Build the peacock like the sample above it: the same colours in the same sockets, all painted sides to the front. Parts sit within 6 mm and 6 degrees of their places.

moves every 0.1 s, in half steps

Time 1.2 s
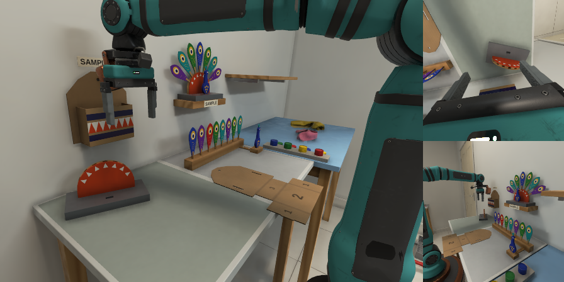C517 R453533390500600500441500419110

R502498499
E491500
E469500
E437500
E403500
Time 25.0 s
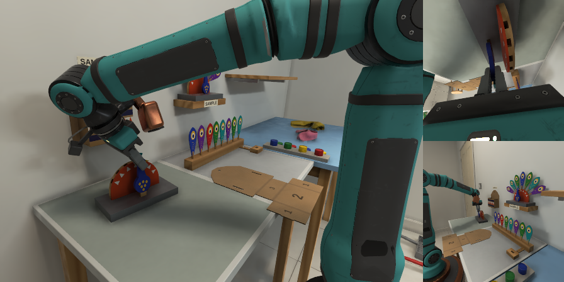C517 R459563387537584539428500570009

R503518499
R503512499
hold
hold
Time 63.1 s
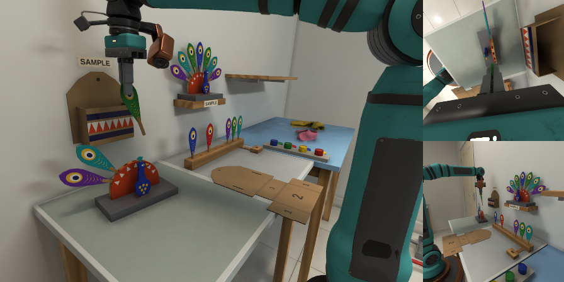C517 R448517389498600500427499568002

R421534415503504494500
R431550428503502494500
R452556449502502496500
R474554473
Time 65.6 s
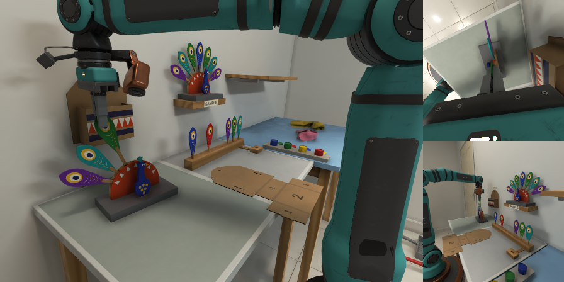C517 R438535379502600501428500570002

R510528507
R511532509
R511530509
R510524507
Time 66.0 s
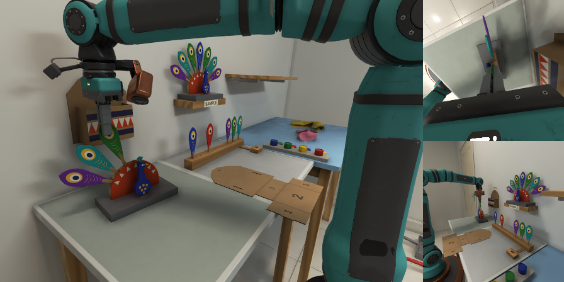C517 R440540380502600501428500570002

R507514504
hold
hold
hold
R503500500500500500527
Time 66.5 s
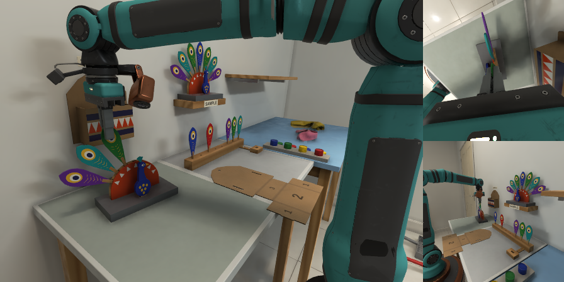C517 R440542381501600501428500570002

hold
hold
hold
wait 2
R504478501
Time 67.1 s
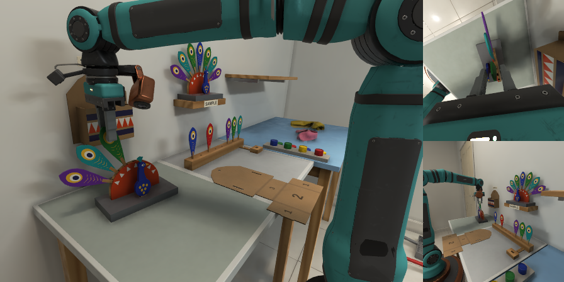C517 R440543381502600501428500570029

R507458504
R510438507
R515432513501498499500
R531436528504498496500
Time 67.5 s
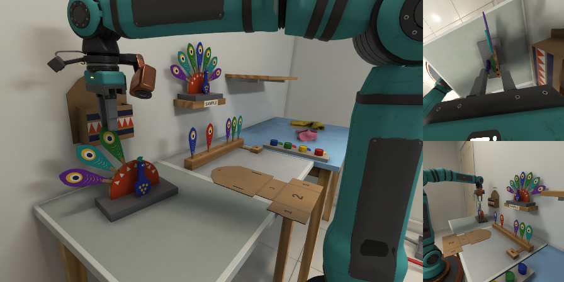C517 R442535382502600502428500569029

R551446548507496493500
R570462568511496492500
R587478582514496489500
R596496591517494486500
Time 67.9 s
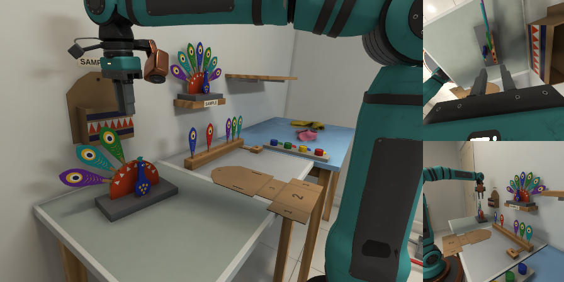C517 R451528392506600507427500568029

R599512596520494483500
R600524598522492483500
R599530599525492480500
R599534599525492480500
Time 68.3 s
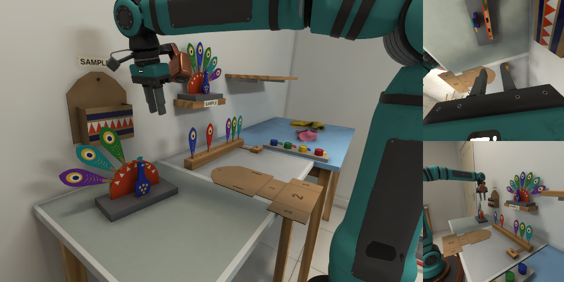C517 R467531408515597518424499565029

R594536602526492478500
R588538605525492479500
R579540609523492480500
R565540614520492483500
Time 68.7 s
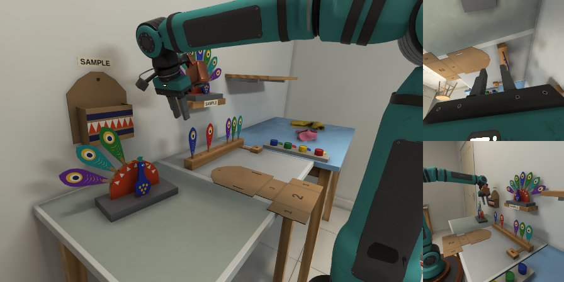C517 R482537425524592532421500561029

R551540614518494486500
R535536602515496489500
R522532588512496492500
R508522567
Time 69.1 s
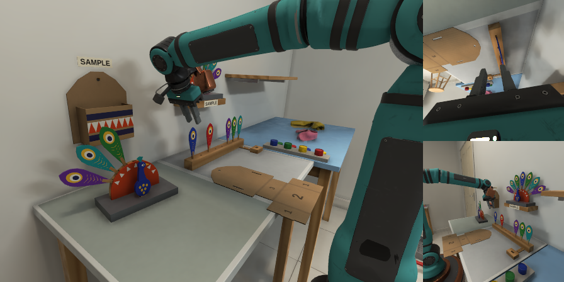C517 R489543442530587540419501559029

R499516551
R494510532
hold
hold
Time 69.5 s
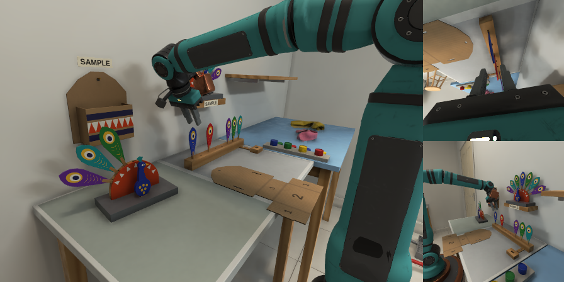C517 R488546449530586541419500558029

hold
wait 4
R500498497
hold
hold
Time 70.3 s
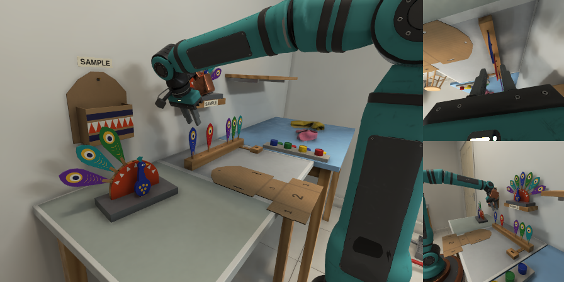C517 R488546449530586542419500558029

hold
hold
R501518498
R501538498503502500500
R501552498
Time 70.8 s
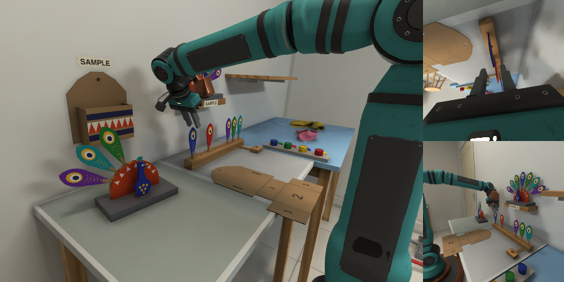C517 R488550449530586542419500559029

R501552498
R501542498500500500500
R501530498
R501516498
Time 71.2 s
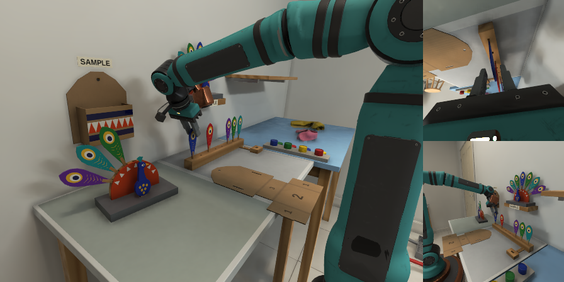C517 R488557449531585542419500559029

hold
hold
R501498498500500500470
hold
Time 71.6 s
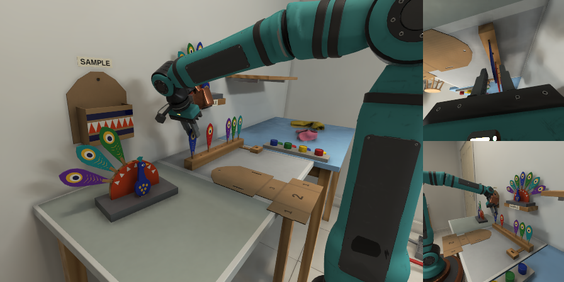C517 R488557449531585542419500559027

hold
hold
hold
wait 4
R501490498
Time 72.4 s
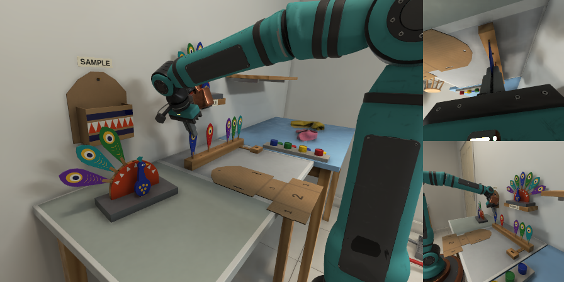C517 R488557449531585542419500559002

R501480498
R501466498
R503458500
R503452500
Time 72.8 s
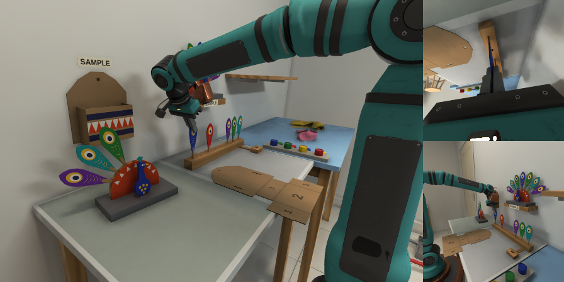C517 R488552449531585542419500559002

R501456498
R501468498
R501482498
hold
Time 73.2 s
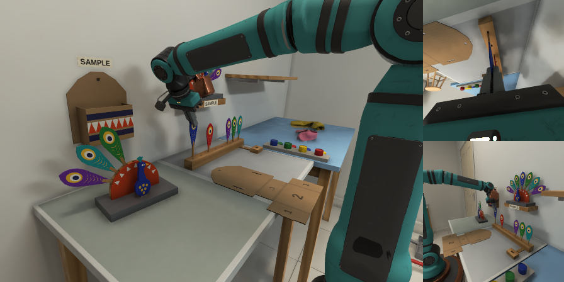C517 R488548449531585542419500559002

hold
hold
R510490485
R519482471
R518468453
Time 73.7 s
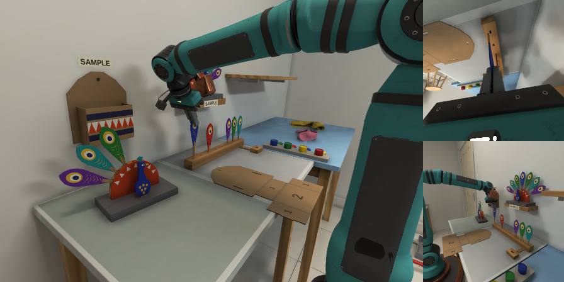C517 R489547448531585542419500559002

R510458441500502500500
R493444424
R479434407500504500500
R463428397500506500500
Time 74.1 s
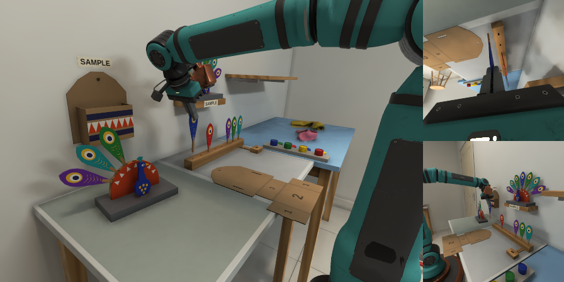C517 R488537434531585542420500560002

R448428396500508500500
R432432399498510499500
R421436403498510499500
R413440406498510499500
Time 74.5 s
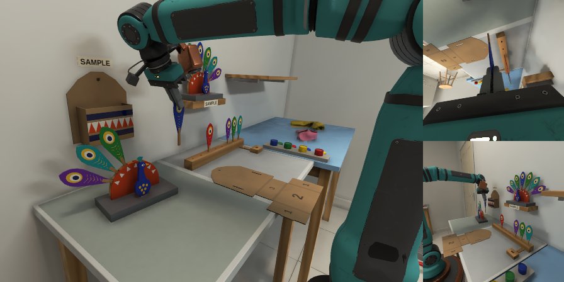C517 R477526418534585541423500564002

R409444408500508500500
R406452408499508502500
R406464408499508502500
R413486412
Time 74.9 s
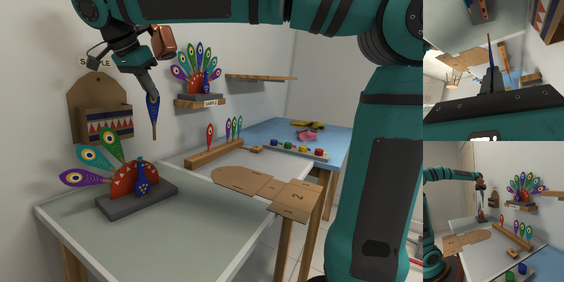C517 R461519403535585539426500567002

R424506423498506499500
R446526443
R466536464
R485542483
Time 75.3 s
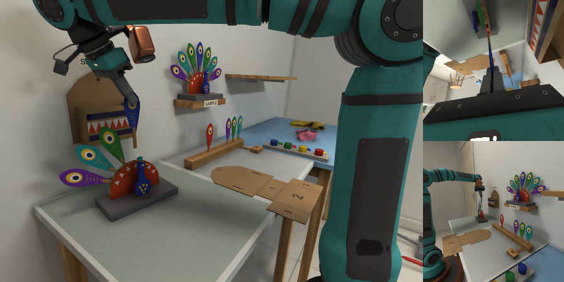C517 R452523393537585538428501569002

R495542492
R501530498
hold
hold
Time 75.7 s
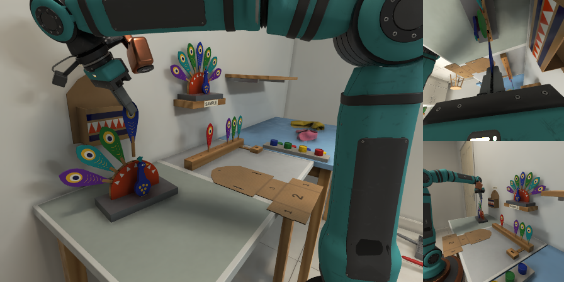C517 R452528393537585538428501569002

hold
hold
hold
R503498502
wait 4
R504504500502502501500
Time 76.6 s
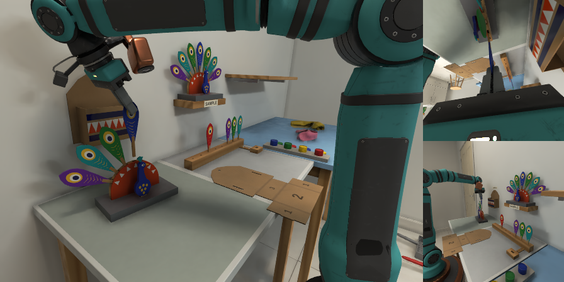C517 R452528393537585538427501569002

R504512500
R504518500
R503520499
R503522499
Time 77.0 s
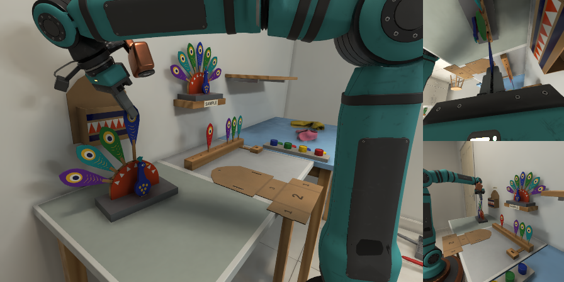C517 R452531393537585538428500569002

R503526499
R503532499
R503534499
R503530499
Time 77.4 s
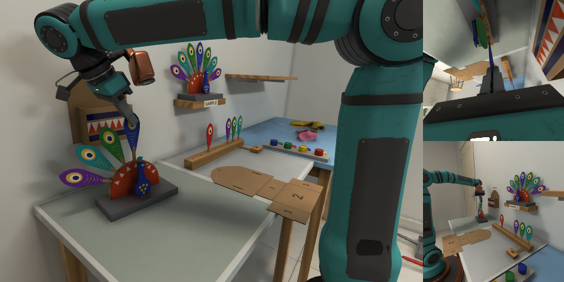C517 R452536393537585538428500570002

R502524501
R502516501
hold
R503502499
hold
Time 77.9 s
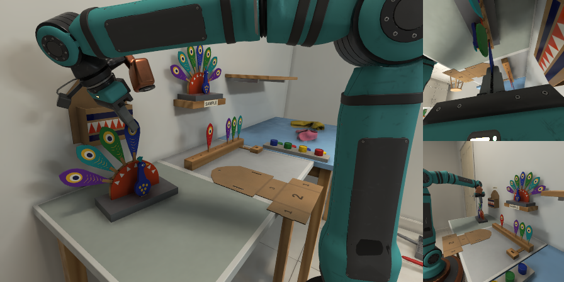C517 R452539393537585538428500569002

hold
R503502499499502502527
hold
hold
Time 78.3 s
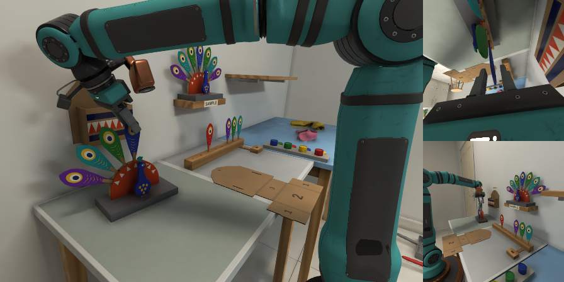C517 R452540393537585538429500570029

R504496500500500500500
hold
hold
hold
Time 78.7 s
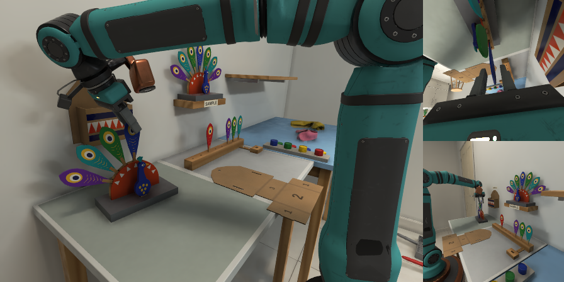C517 R452539393537585538429500570029

hold
hold
hold
hold
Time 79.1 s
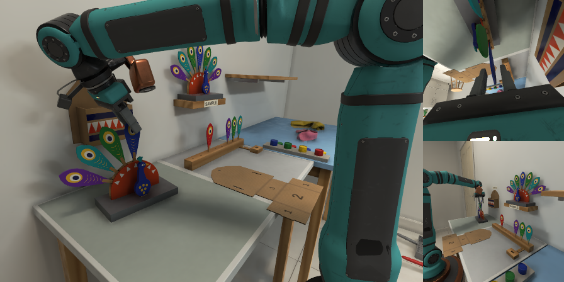C517 R452539393537585538429500570029

R505478503
R509458508
R515434514
R522426522
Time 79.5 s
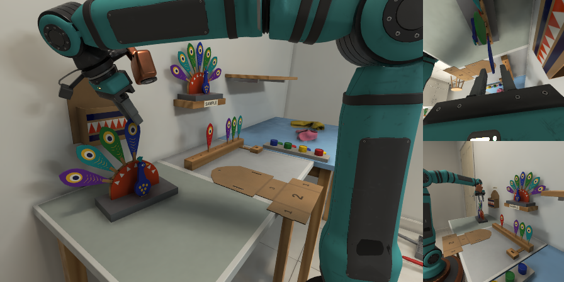C517 R453533395537585538428500570029

R536426538
R550436556502498501500
R566452576
R577470589503496502500
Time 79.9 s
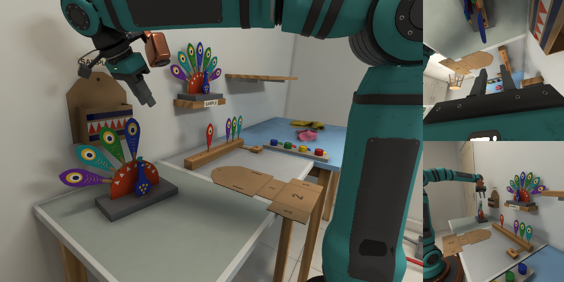C517 R461523404536585538428499569029

R586488597
R589500603503496502500
R592508605503496502500
R591512606503496502500
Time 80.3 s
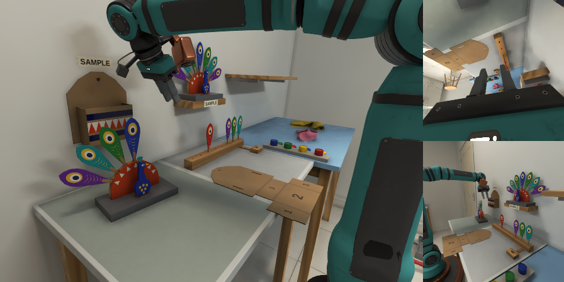C517 R476523421534585540427498568029

R592516605503496502500
R592518604504496501500
R592520604506494502500
R591520605506494502500
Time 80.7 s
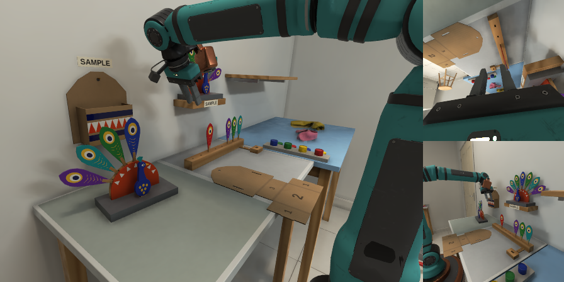C517 R491526438532585542425496566029

R590520605505494503500
R589522603505494503500
R588524604505494503500
R588524603506494502500
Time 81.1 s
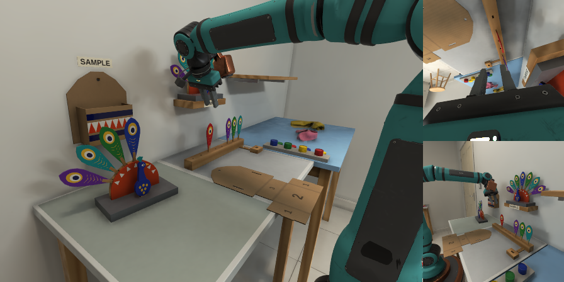C517 R505530456529585545423493563029

R589524605
R587524608504496501500
R583524608503496502500
R582526610505494504500
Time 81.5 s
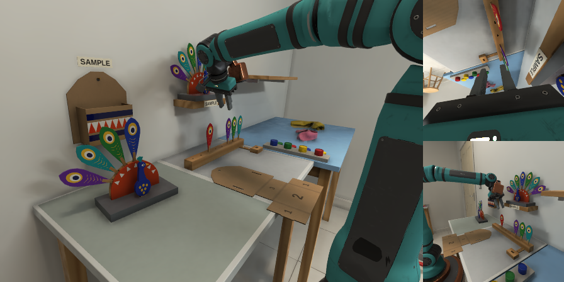C517 R517534471527584546422491561029

R578528611
R574530612504496501500
R564534615504496501500
R551536618
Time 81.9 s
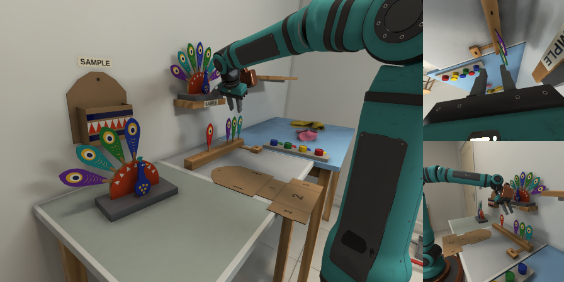C517 R531540493525584549420489559029

R538534609
R523530594503498500500
R507522573
R498516553
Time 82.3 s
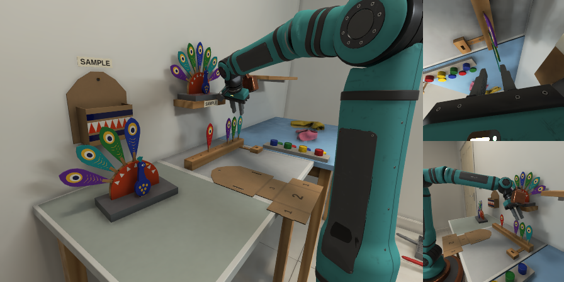C517 R535545507524584549419489558029

R494508532
hold
R497498503502500501500
hold
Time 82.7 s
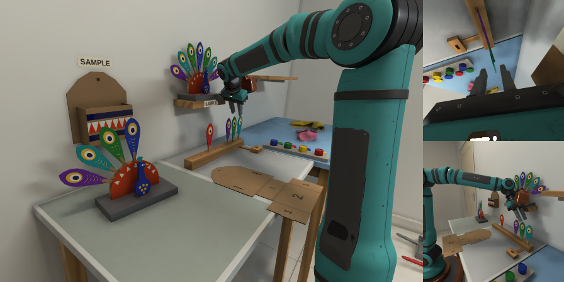C517 R534546511524583550419489558029

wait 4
R500498494
hold
R500496494
hold
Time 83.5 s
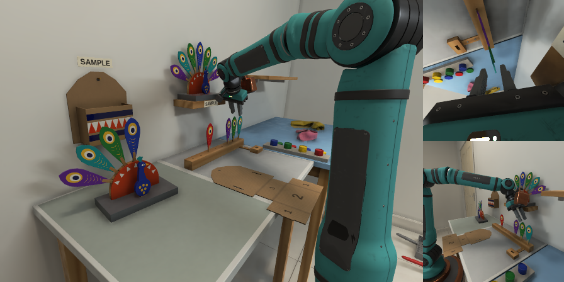C517 R534546511524583550419488558029

hold
R498518499
R496538499
R494552500
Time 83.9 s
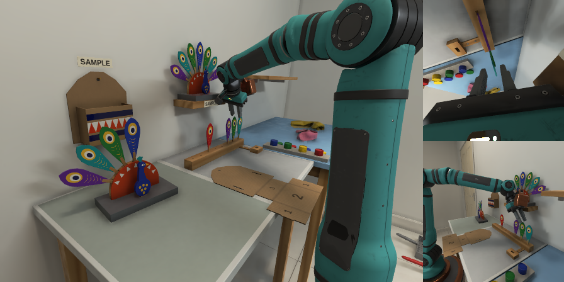C517 R533550511524583550419488558029

R494552500
R497540500
R497530500
R498514499
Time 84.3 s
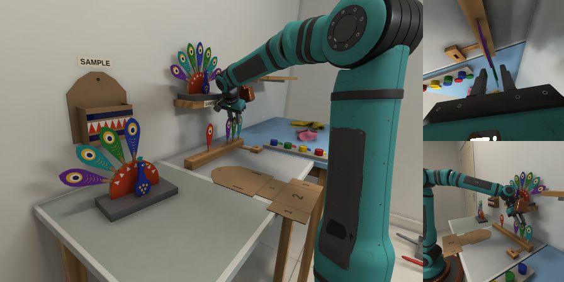C517 R532557512524583550419488558029

hold
hold
R500498497500500500470
hold
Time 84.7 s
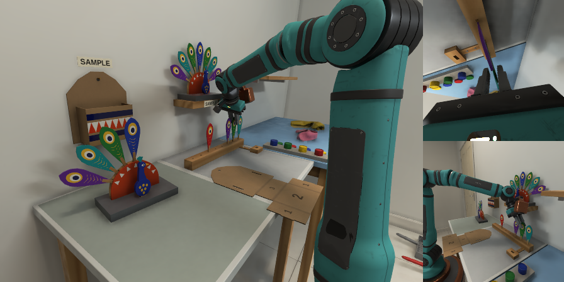C517 R532557511524583550419488558007

hold
hold
hold
R497498500503500503500
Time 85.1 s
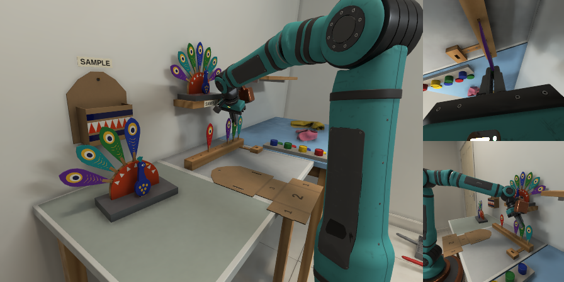C517 R533557511525583549419490558004

hold
hold
R498496499
R498488499
R501478498
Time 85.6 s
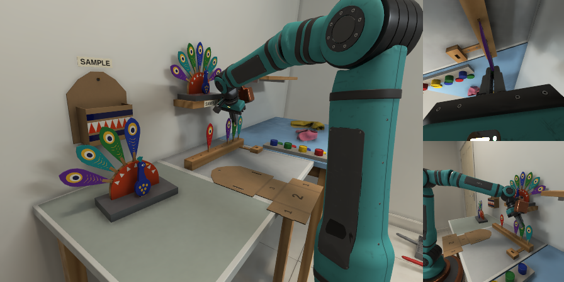C517 R533557511526583549419490558004

R501464498
R503454497
R501450496
R500450497
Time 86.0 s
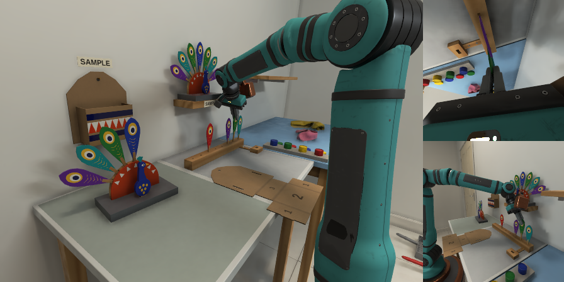C517 R533551511525583549419491558004

R500462497
hold
hold
hold
hold
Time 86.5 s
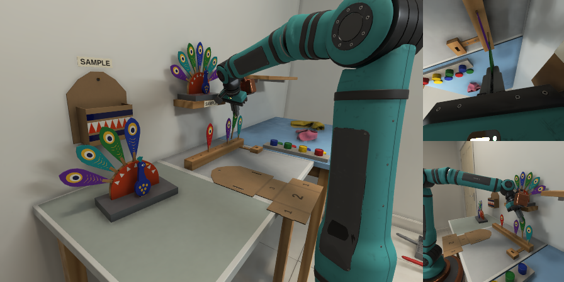C517 R533547511524583550419488558002

R511488483
R519480469
R519468446499500502500
R508460428
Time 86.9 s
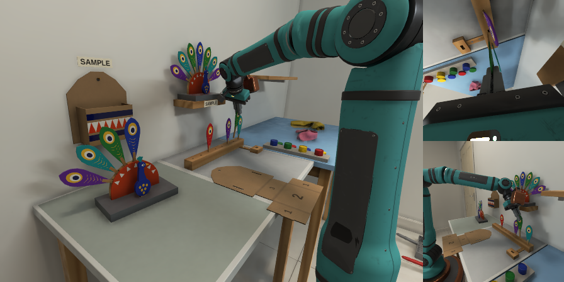C517 R536544506523583550419488558002

R488458412496502502500
R469454401493502502500
R449454392490504502500
R434456388489504504500
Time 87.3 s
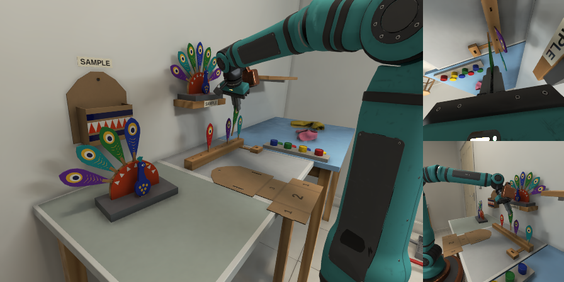C517 R530537490523585547420489560002

R424458385489504504500
R418460386488504505500
R416462385488504505500
R415464386485504506500
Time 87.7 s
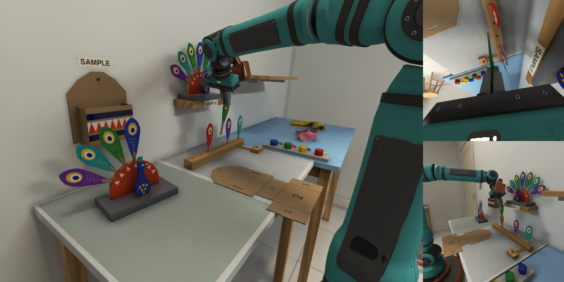C517 R517531471522588541422491562002

R415464386485504506500
R412464387484504507500
R412466387484504507500
R412466387482506506500
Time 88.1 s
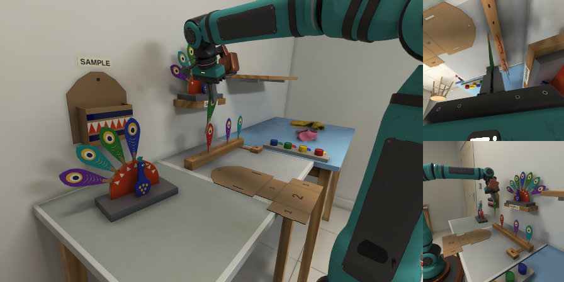C517 R503526453520592533424493564002

R412468386482506506500
R409470387484504507500
R409472387485504506500
R410476385485504506500
